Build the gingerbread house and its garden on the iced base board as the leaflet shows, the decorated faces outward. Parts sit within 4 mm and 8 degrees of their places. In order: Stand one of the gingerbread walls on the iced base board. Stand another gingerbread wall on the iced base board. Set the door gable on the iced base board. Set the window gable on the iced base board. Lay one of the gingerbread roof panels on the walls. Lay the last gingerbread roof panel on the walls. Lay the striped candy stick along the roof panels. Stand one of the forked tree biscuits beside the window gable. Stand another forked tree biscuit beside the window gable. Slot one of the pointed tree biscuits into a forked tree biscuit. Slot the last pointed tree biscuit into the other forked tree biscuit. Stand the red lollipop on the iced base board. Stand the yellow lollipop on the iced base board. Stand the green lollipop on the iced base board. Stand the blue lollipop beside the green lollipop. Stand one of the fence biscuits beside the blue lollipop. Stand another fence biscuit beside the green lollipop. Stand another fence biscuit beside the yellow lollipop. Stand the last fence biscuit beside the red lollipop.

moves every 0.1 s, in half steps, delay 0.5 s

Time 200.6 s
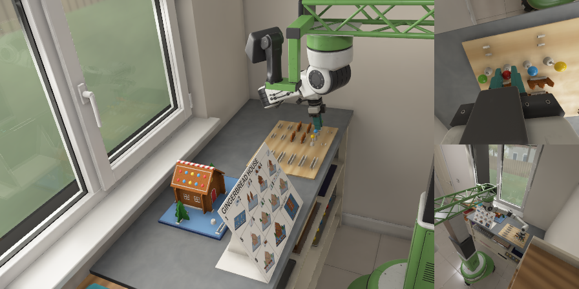C533 R599758680513599493454500411019e537681625

R495430496500498500500e473466505
R486424487500496500500e464464501
R465438470498490499500e448476479
R445460454498484499500
R427482439498478499500
R419496428498476499500
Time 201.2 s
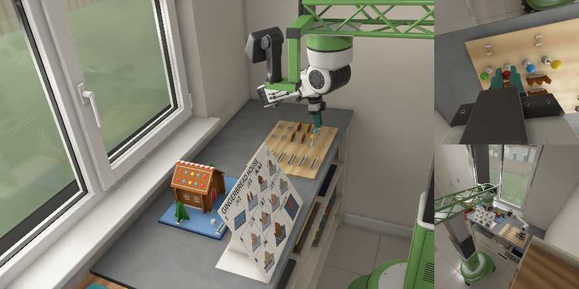C533 R599753679513599494454500411018e535679625

R415500422498474499500e421510405
R415500422498474499500e428506401
R415500422498474499500e435504396
R416500420498474499500
R416500420498474499500
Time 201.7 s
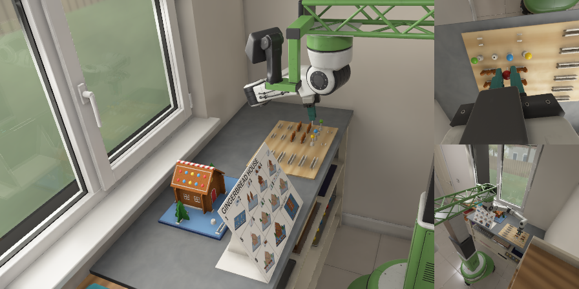C533 R588740670514599495465500406018e520675617

R419500419498474499500
R419500419500474500500
R419500419500474500500e474486374
R420500417498474499500e483482374
R423500416498474499500e492480372
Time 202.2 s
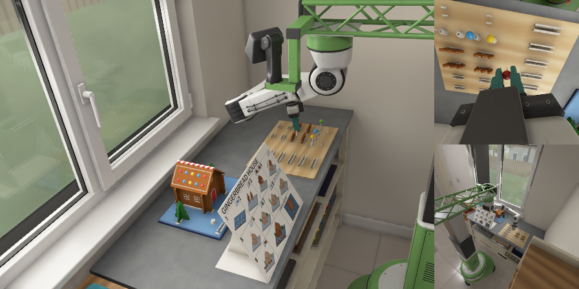C533 R565740649516599499489500401018e501677589

R423500416500474500500
R423500416500474500500
R423500415498474499500
R424498413499474497500
R424500413501474498500
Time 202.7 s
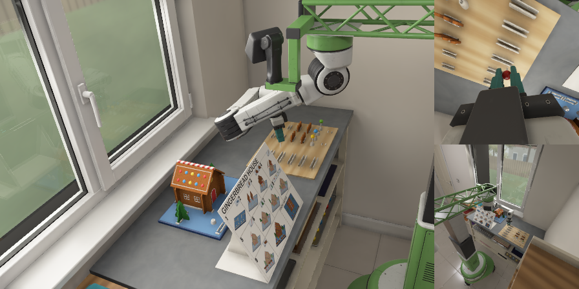C533 R544740628517599503513500401018e493675555

R426500414500474500500
R427500412500474500500
R427500412500474500500
R428500410500474500500e547470425
R430498411500474500500e547474434
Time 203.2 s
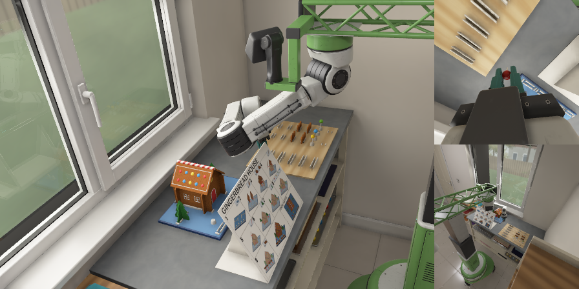C533 R523740605517598507537500407018e497670521

R430498409500474500500e550482442
R430500409500474500500e548486450
R431500407500474500500e545486457
R431500407500474500500e540490464
R432498405500474500500e534492472
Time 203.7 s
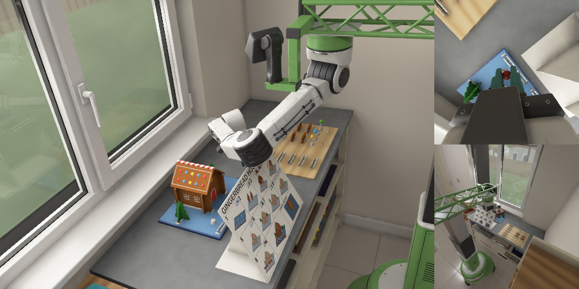C533 R501740579515598511560500420018e512662492

R434500406500474500500e531496477
R439506411500476500500e523500484
R445516420500478500500e518508491
R460536441500482500500e509520500
R476552462500488500500e503528508
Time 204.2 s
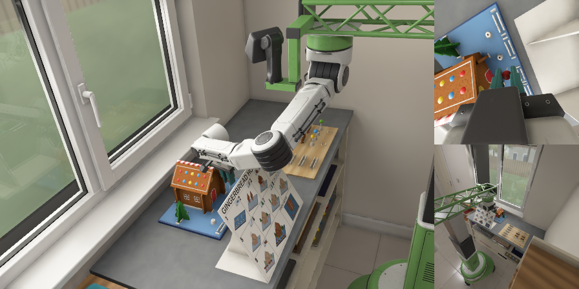C533 R484740557512598515576500435018e522659483

R491550482
R495536496
R500518500
R502506501
hold
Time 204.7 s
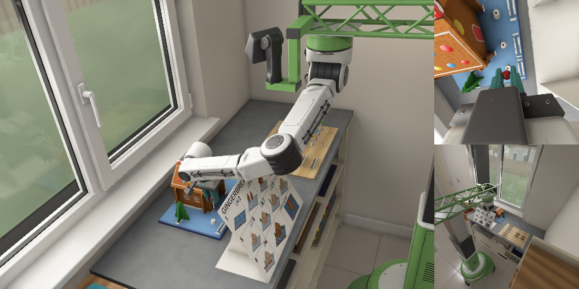C533 R469743535510598518588500453018e527661479

hold
hold
Re487476498
Re476454500
Re473444500
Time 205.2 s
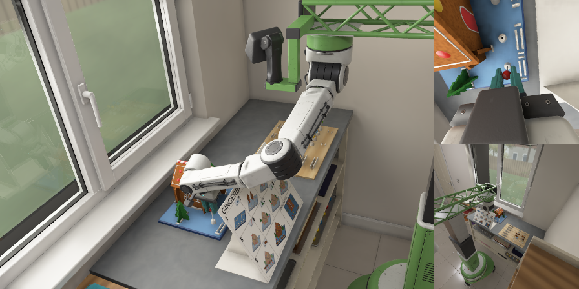C533 R467752533509598518589500455018e528665481

Re474446503
Re475452506
hold
hold
hold
hold
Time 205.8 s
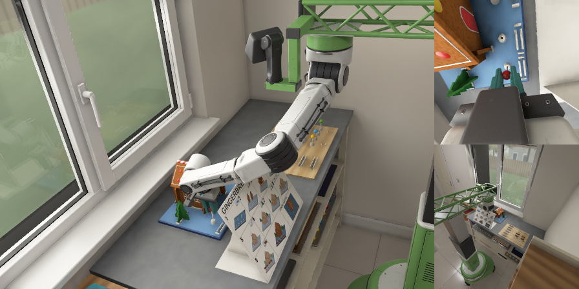C533 R467752533509598518589500455018e524658481

R500500500
R500504500
R500506500
R502508501
R502510501e496500503
R500512500
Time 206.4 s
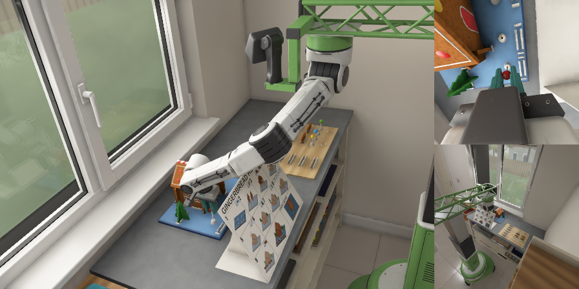C533 R467752533509598518589500455018e520652482

R500510500
R500510500
R500510500
R500510500
R500508500
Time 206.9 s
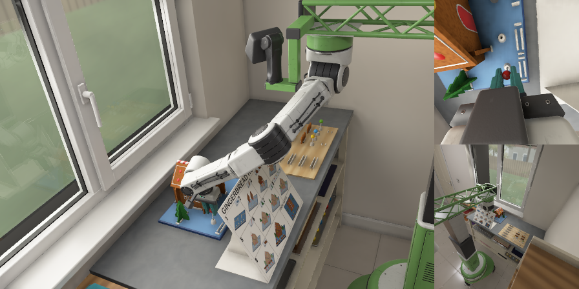C533 R467754533509598518589500454018e520652482

hold
R500500500
hold
hold
hold
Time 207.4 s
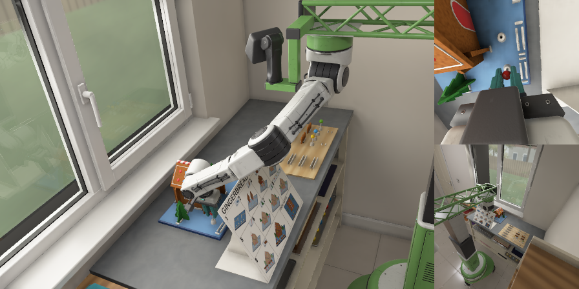C533 R467757533509598518589500455018e520654483

hold
hold
R500500500500500500512
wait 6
R500468500
R501436503500500500508
R506412510500502500500e519466478
